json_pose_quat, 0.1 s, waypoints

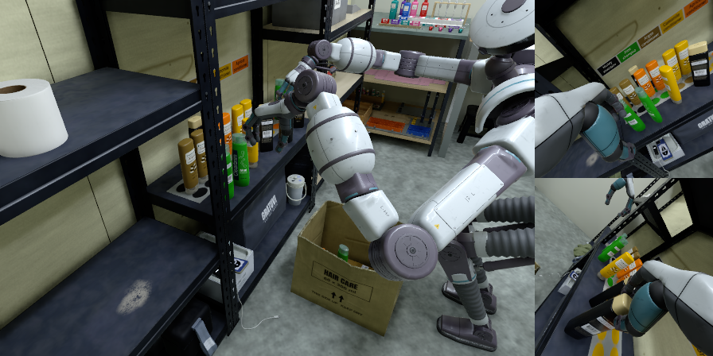R 929 -86 791, 36 12 -93, 18 96 19, 32, tips 22 27 153, 30 79 154, 5 80 154. L 782 379 845, 15 0 -99, -99 1 -15, 60, tips 21 -17 153, 30 -98 154, 6 -98 154. Base. Camera 350 1212 1339, 38 -74 -55, -89 -46 0
{"right": {"position": [0.929, -0.086, 0.791], "rotation": [0.175, 0.108, 0.975, 0.079], "gripper": 0.032, "thumb": [0.022, 0.027, 0.153], "index": [0.030, 0.079, 0.154], "middle": [0.005, 0.080, 0.154]}, "left": {"position": [0.782, 0.379, 0.845], "rotation": [0.053, -0.702, 0.708, -0.056], "gripper": 0.060, "thumb": [0.021, -0.017, 0.153], "index": [0.030, -0.098, 0.154], "middle": [0.006, -0.098, 0.154]}, "base": [0.000, 0.000, 0.000]}

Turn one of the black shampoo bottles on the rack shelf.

{"right": {"position": [0.928, -0.085, 0.788], "rotation": [0.183, 0.111, 0.974, 0.076], "gripper": 0.016, "thumb": [0.023, 0.050, 0.148], "index": [0.029, 0.064, 0.150], "middle": [0.006, 0.072, 0.151]}, "left": {"position": [0.782, 0.379, 0.846], "rotation": [0.052, -0.703, 0.707, -0.056]}}
